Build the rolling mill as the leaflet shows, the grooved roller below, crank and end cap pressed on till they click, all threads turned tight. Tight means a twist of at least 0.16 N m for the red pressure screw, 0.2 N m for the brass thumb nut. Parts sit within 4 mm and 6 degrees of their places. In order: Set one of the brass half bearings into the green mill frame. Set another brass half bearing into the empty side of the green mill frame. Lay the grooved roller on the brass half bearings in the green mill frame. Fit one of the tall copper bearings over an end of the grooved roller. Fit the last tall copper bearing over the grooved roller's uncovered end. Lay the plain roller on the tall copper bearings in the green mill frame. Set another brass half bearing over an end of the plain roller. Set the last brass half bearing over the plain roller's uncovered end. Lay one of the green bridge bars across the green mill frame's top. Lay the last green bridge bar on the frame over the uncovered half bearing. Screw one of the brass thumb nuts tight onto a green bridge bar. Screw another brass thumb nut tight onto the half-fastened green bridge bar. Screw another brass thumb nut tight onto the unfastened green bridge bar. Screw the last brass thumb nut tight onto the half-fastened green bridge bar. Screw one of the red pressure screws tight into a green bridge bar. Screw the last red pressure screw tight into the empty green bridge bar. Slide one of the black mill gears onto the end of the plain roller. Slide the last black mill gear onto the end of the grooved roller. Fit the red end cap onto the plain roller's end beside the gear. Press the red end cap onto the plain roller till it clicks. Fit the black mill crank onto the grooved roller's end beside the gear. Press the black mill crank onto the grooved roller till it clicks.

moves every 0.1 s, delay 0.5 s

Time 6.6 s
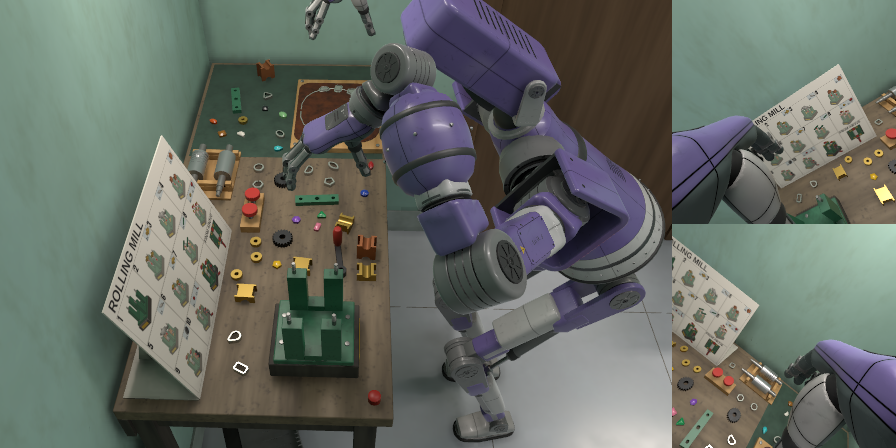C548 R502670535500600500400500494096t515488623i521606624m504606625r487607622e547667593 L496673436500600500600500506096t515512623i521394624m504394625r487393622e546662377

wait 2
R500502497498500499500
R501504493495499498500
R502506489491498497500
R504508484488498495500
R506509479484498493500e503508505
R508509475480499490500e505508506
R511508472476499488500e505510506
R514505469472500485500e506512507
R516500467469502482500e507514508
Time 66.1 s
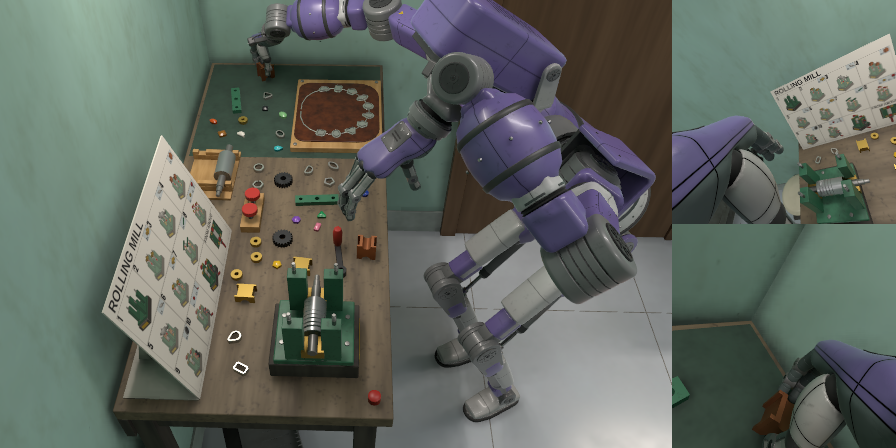C548 R446764645501600500451500587043t515518624i521576625m504576625r488577622e529700602 L516673424500600500594500534096t515512623i521394624m504394625r487393622e582661381

hold
Rt502526491i499483495m500492498
Rr501495499
Rt501526491
Rt500526491
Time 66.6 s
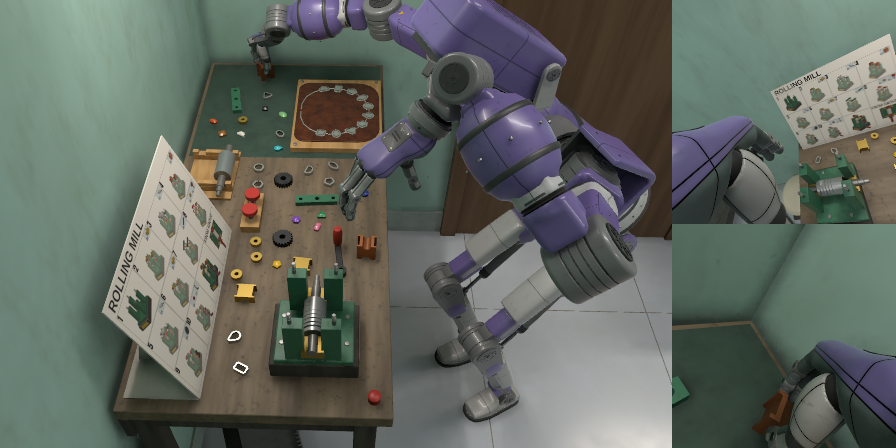C548 R446764645501600500451500587029t516526624i521569625m504570625r487569622e529700602 L516673424500600500594500534096t515512623i521394624m504394625r487393622e582661381

hold
hold
hold
R500499501
hold
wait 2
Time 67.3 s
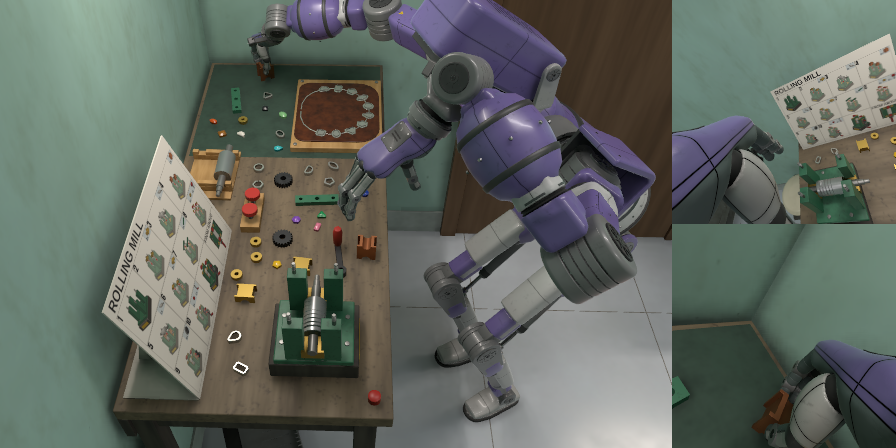C548 R446764645501600500451500587027t516526624i520569625m504568625r488567622e529700602 L516673424500600500594500534096t515512623i521394624m504394625r487393622e582661381

R501490496500499500500t499526491 L504508491500504500500
R502481490500498500500 L509517481500508500500
R505474477500495500500 L514527470500515500500
R507473464500492500500 L517533463500521500500
R509473450500489500500 L519538459500526500500
R511472440499486500500 L520540457500529500500
R513472433499483500500 L520539457500528500500
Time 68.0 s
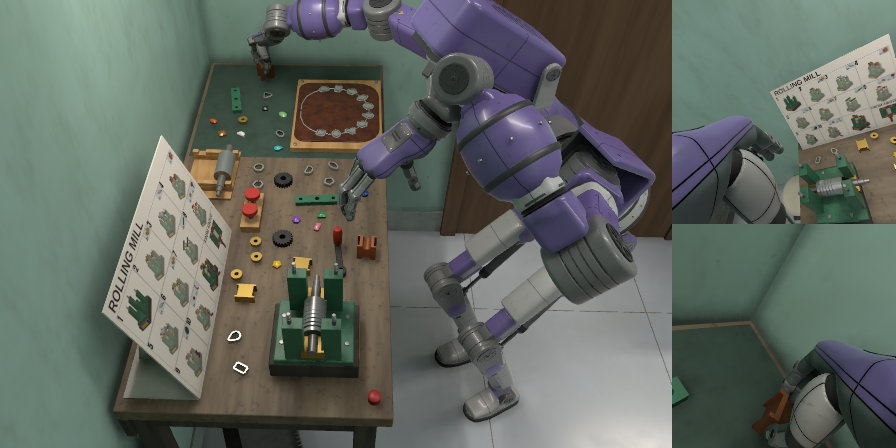C548 R446764645501600500450500587027t516526624i520569625m504568625r488567622e529699602 L517674423500600500595500533096t515512623i521394624m504394625r487393622e583663380

R513473432499481500500 L518536459500525500500
R513476433500480499500 L514529467500518500500
R512477432500479499500t498526491i500484496r500495498 L511523476500512500500
R512477430499478499500 L506513486
R513477429499477499500
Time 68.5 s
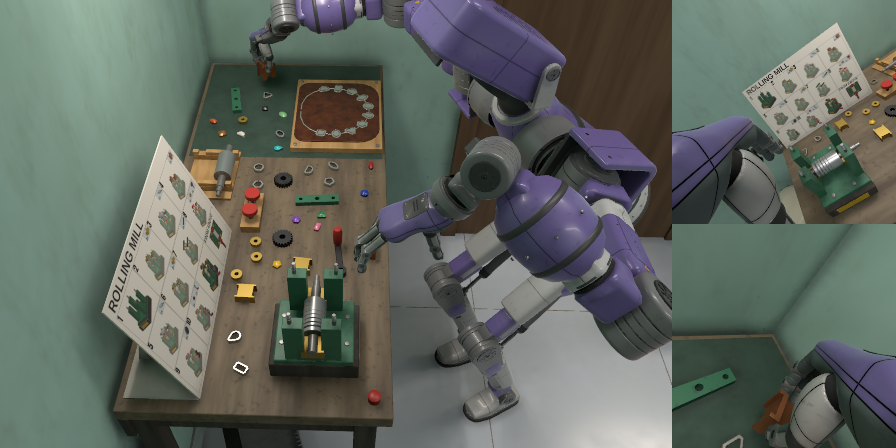C548 R449752628500600500440500580027t516526624i520569625m504569625r488567622e540695609 L524689407500600500600500500096t515512623i521394624m504394625r487393622e605682371

R513479431499477499500
R512480431499476500500
R512480430499475500500
R513480430499475499500
R513481430500474499500
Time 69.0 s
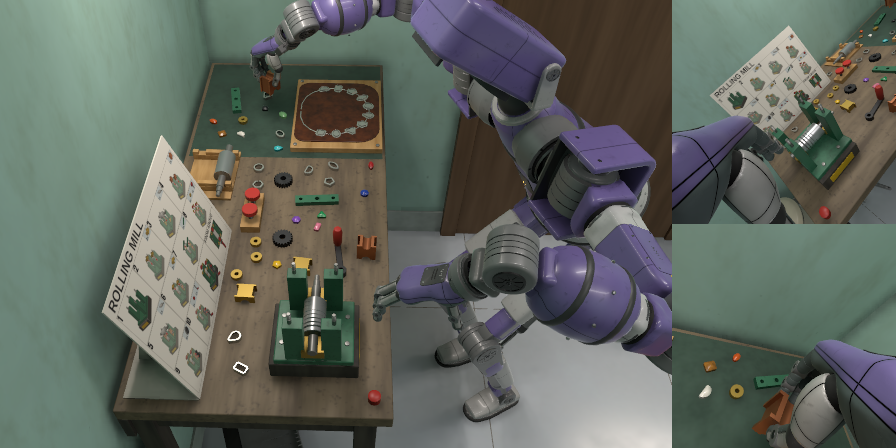C548 R455739593500600501416500554027t515526624i520569625m504569625r487568622e545693611 L532705390500600500594500467096t515512623i521394624m504394625r487393622e620689371

R513481431500474500500
R513481430500474500500e469485478 Le500501500
R513482430499474500500e469480474 Le500502500
R512482430499474500500e467482470 Le500502500
R513485429500474499500e465489464
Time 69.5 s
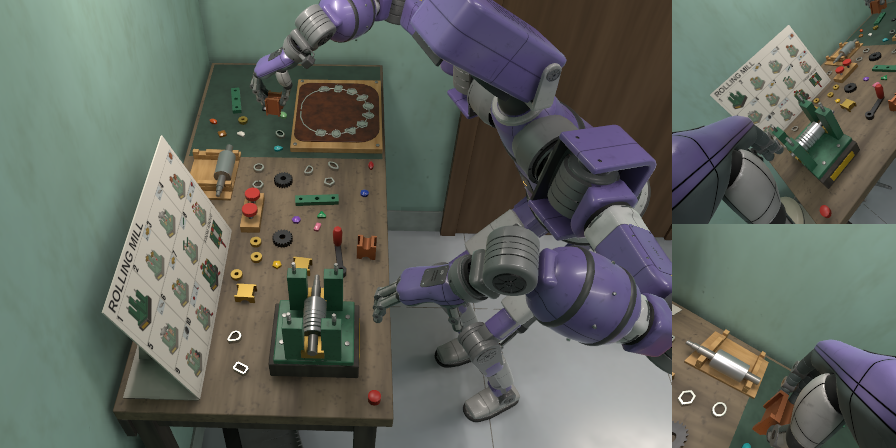C548 R462728553500600500401500511027t514526624i520569625m504569625r487568622e536693607 L532705389500600500594500466096t515512623i521394624m504394625r487393622e620689371

R512484430500474500500e467489460
R513484430499474500500e469490457
R514485430499475500500e484495474 Le502496501
R513486431499476500500e475491451
R513488430501476500500e476492443
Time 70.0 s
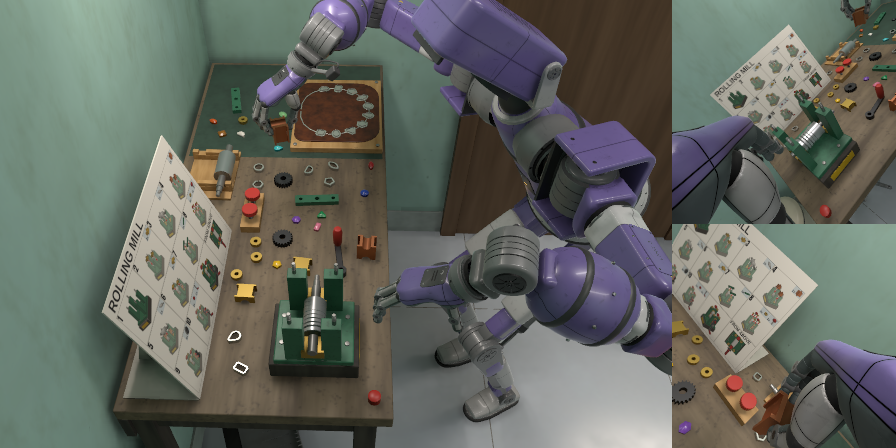C548 R468720521500600500405500469027t514526624i520569625m504569625r487568622e520688594 L532705389500600500594500467096t515512623i521394624m504394625r487393622e619690371

R513489428500477500500e480493440
R513489429499478500500
R513492431499479500500
R513493428499479501500
R513496428499480501500e502498431
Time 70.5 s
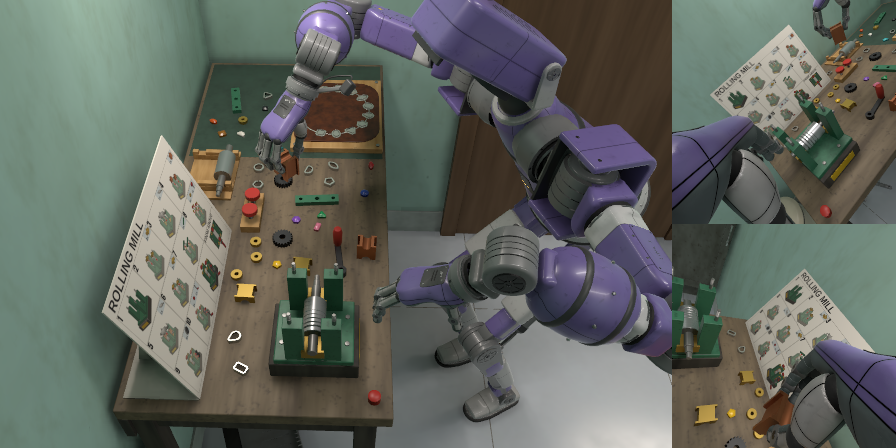C548 R476712482500600500432500427027t514526624i520569625m504569625r487568622e504682572 L532705389500600500594500466096t515512623i521394624m504394625r487393622e620689371

R514500428499481500500e508500429
R513504431500483500500e515501431 Le501500500
R512512434499484501500t501526491m501492497r501495499e520504433
R511521441499486501500e525504440 Le499502500
R507528459499490501500e519504459
